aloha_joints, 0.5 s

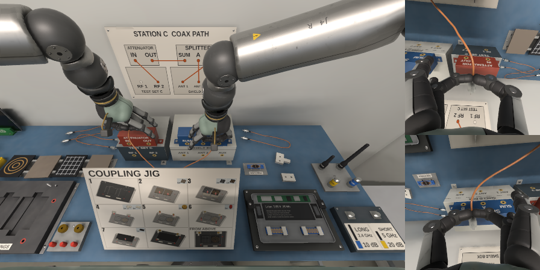R joints 123 15 -114 113 -65 13 95, 489 -33 211, 17 0 -99, -2 100 0, 0, tips 0 -9 129, 23 78 145, 0 7 131, -23 78 145. L joints 132 47 -121 121 -73 14 70, 501 243 253, 19 -1 -98, 0 100 -1, 0, tips 0 9 129, 23 -78 145, 0 -7 131, -23 -78 145. Torso joints 725. Base. Head 0 49. Camera 133 2 649, 66 0 -75, 0 -100 0
[2.300, 0.820, -2.111, 2.104, -1.272, 0.245, 1.219, 0.00, 0.000, 0.009, 0.129, 0.023, -0.078, 0.145, 0.000, -0.007, 0.131, -0.023, -0.078, 0.145, 2.142, 0.257, -1.994, 1.968, -1.133, 0.234, 1.665, 0.00, 0.000, -0.009, 0.129, 0.023, 0.078, 0.145, 0.000, 0.007, 0.131, -0.023, 0.078, 0.145, 0.725, 0.000, 0.000, 0.000, 0.001, 0.850]

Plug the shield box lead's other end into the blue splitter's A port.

[2.318, 0.877, -2.166, 2.118, -1.273, 0.234, 1.164, 0.00, 0.000, 0.000, 0.122, 0.023, -0.078, 0.145, 0.000, 0.010, 0.119, -0.023, -0.078, 0.145, 1.898, 0.113, -2.098, 1.849, -1.024, 0.062, 1.667, 0.00, 0.000, 0.006, 0.117, 0.023, 0.078, 0.145, 0.000, -0.017, 0.111, -0.023, 0.077, 0.145, 0.725, 0.000, 0.000, 0.000, 0.000, 0.850]
